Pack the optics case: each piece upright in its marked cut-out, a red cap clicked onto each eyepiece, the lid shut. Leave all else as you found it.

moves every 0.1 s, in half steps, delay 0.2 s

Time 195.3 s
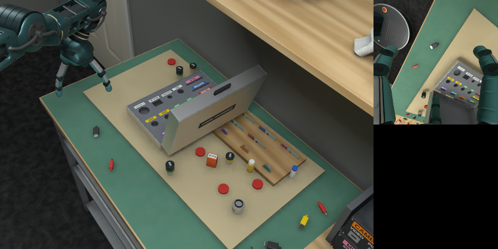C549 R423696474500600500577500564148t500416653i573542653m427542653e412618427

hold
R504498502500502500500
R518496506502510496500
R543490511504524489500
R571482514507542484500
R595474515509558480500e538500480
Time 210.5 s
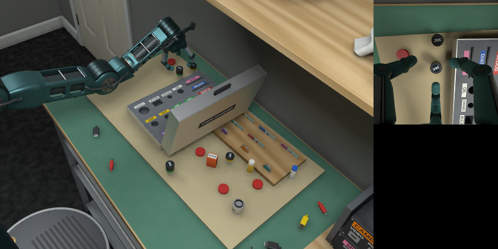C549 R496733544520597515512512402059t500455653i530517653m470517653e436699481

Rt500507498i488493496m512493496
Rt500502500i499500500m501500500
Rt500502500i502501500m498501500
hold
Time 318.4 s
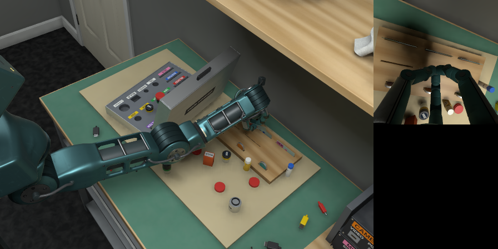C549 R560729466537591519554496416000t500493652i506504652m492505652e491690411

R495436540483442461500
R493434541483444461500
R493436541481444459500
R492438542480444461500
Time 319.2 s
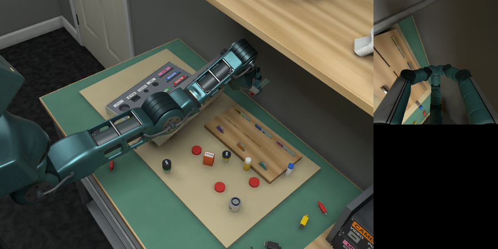C549 R558703483561569539578440483000t500493652i506504652m492505652e485674422

R482450547474448458500
R479450547473450456500
R476456547470450456500
R475460548470452456500
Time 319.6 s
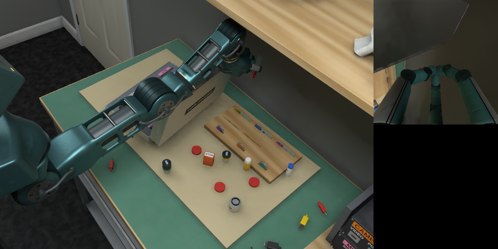C549 R555692493563558552556420522000t500493652i506504652m492505652e480667428

R471468550470452456500
R464476551467452456500
R458482551464452459500
R455486551463454461500
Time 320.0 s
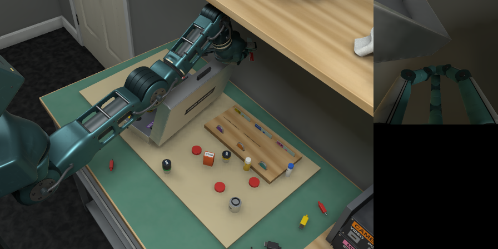C549 R549684503560551562517417553000t500493652i506504652m492505652e474665434

R451492547463452464500
R448500541460452466500
R447510537457450469500
R444520534456450473500
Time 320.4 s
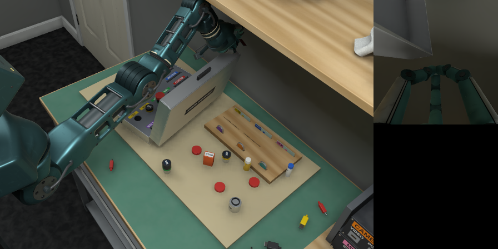C549 R539682513552553567475435571000t500493652i506504652m492505652e467667440

R444532532456450476500
R442542527455450478500
R444554523453450479500
R445562522453448479500
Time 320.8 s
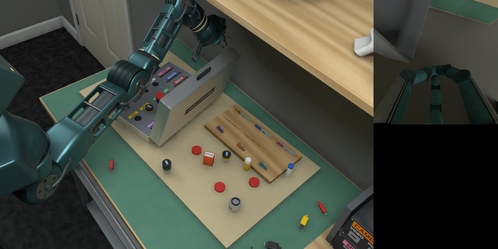C549 R528687520539566565439466571000t500493652i506504652m492505652e461670445

R446568520455448481500
R446572517455448481500
R446576515453448482500
R448578513455446483500
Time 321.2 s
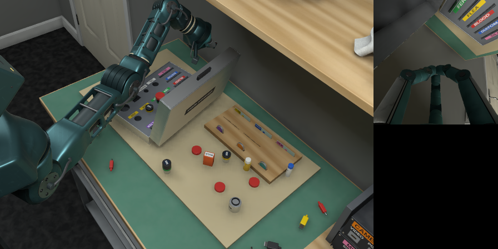C549 R516700524528580552414497550000t500493652i506504652m492505652e455678448

R452578512456446482500
R455578509456446482500
R459572507459448482500
R468564504462452485500
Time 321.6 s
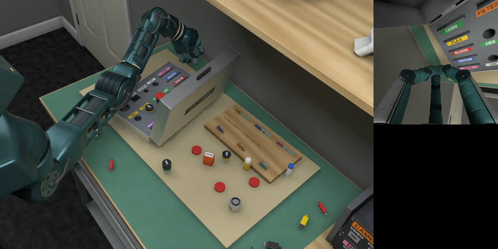C549 R505716526522591534403520511000t500493652i506504652m492505652e449686450

R475554503469460489500
R484544502480474492500
R490532501490486496500
R496516501
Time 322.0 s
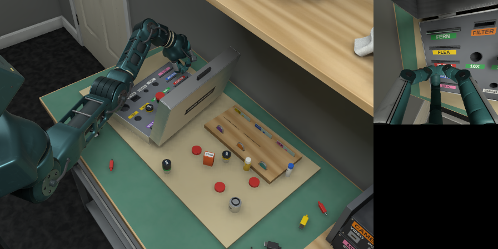C549 R499729526524596517407527475000t500493652i506504652m492505652e446691451

R500504500500498500500
hold
hold
hold
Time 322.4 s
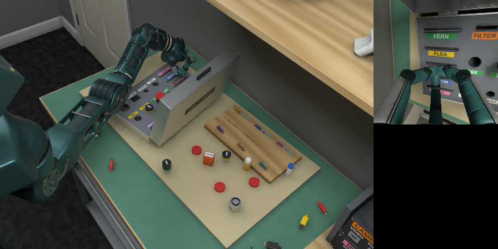C549 R498732526524596515409528470000t500493652i506504652m492505652e445692451

R500504497503500506500
R500508497503498511500
R501510496506496514500
R501508496504496513500
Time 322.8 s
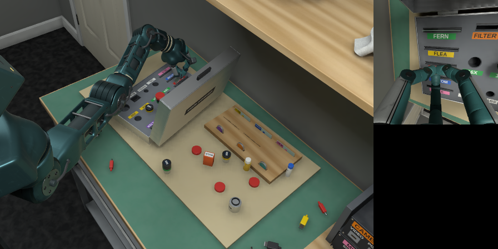C549 R498733526521596517408525470000t500493652i506504652m492505652e446693450

R501514496503498508500
R500514500
R499516499
R499514499
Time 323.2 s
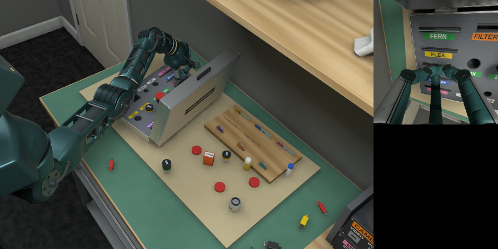C549 R498736526514597519407520469000t500493652i506504652m492505652e448695449

R497514497
R499514499
R500512500
R500508500
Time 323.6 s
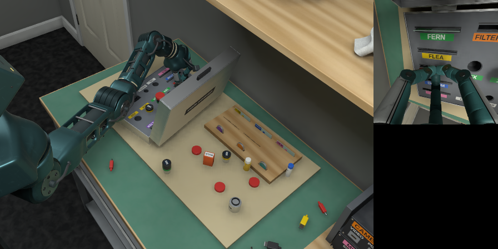C549 R498738525515597520407520469000t500493652i506504652m492505652e448697448

R500504500
hold
hold
R497500497
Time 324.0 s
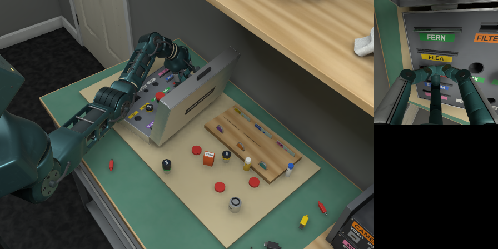C549 R498739525515597520407520469000t500493652i506504652m492505652e448697449

R496498496
R494500494
R494502494
R494504494
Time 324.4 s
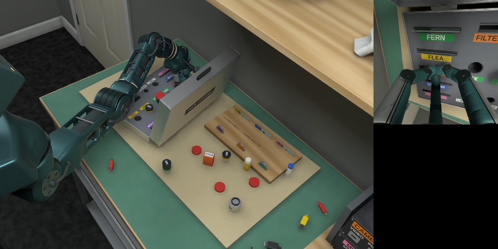C549 R498739525515597520407520469000t500493652i506504652m492505652e448698448

R494506494
R496508496
R497508497
hold
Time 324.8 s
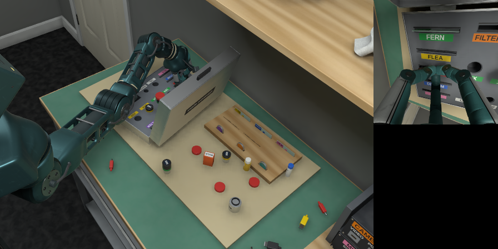C549 R498739525515597520407521469000t500493652i506504652m492505652e448699448

hold
R499498499500500500500
hold
R499500499
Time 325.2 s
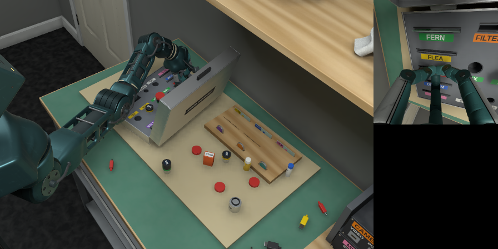C549 R498739525515597520407521469000t500493652i506504652m492505652e448699448

hold
hold
R500500500
hold
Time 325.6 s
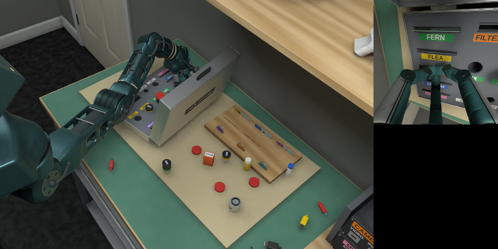C549 R498739525515597520407521469000t500493652i506504652m492505652e448699448

hold
Ri491495494
Rt500508496
Rt500507496
hold
Ri492495494
